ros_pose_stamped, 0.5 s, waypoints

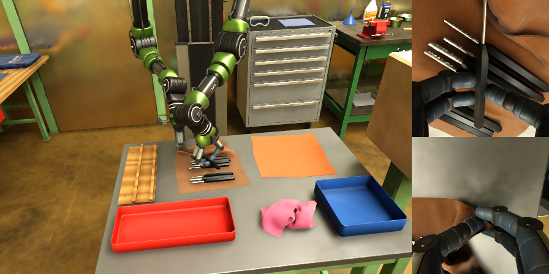R 389 -76 876, 1 1 -100, -99 -15 -1, 0, tips 0 -4 141, 12 3 143, -12 5 144. L 501 38 870, 3 1 -100, -61 80 -1, 7, tips 0 13 128, 12 -12 130, -12 -11 130. Base. Camera 1395 76 1560, -84 -4 -54, -3 100 -4
right_pose: {position: {x: 0.3891, y: -0.0759, z: 0.8756}, orientation: {x: -0.759, y: 0.651, z: -0.001, w: 0.006}}
right_gripper: {position: 0.0000}
right_thumb: {thumb_x: 0.0000, thumb_y: -0.0041, thumb_z: 0.1408}
right_index: {index_x: 0.0115, index_y: 0.0031, index_z: 0.1434}
right_middle: {middle_x: -0.0115, middle_y: 0.0049, middle_z: 0.1443}
left_pose: {position: {x: 0.5009, y: 0.0376, z: 0.8700}, orientation: {x: -0.319, y: 0.947, z: 0.000, w: 0.017}}
left_gripper: {position: 0.0071}
left_thumb: {thumb_x: 0.0000, thumb_y: 0.0126, thumb_z: 0.1278}
left_index: {index_x: 0.0115, index_y: -0.0122, index_z: 0.1303}
left_middle: {middle_x: -0.0115, middle_y: -0.0111, middle_z: 0.1299}
base: {forward: 0.0000, left: 0.0000, turn_left: 0.000}

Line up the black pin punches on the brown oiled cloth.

right_pose: {position: {x: 0.3852, y: -0.0792, z: 0.8732}, orientation: {x: -0.758, y: 0.652, z: -0.001, w: 0.000}}
right_thumb: {thumb_x: 0.0000, thumb_y: 0.0107, thumb_z: 0.1325}
right_index: {index_x: 0.0115, index_y: -0.0087, index_z: 0.1374}
right_middle: {middle_x: -0.0115, middle_y: -0.0085, middle_z: 0.1370}
left_pose: {position: {x: 0.5107, y: 0.0458, z: 0.8720}, orientation: {x: -0.324, y: 0.946, z: -0.001, w: 0.021}}
left_gripper: {position: 0.0000}
left_thumb: {thumb_x: 0.0000, thumb_y: 0.0013, thumb_z: 0.1210}
left_index: {index_x: 0.0115, index_y: -0.0016, index_z: 0.1243}
left_middle: {middle_x: -0.0115, middle_y: -0.0012, middle_z: 0.1243}
base: {forward: 0.0001, left: -0.0004, turn_left: 0.000}
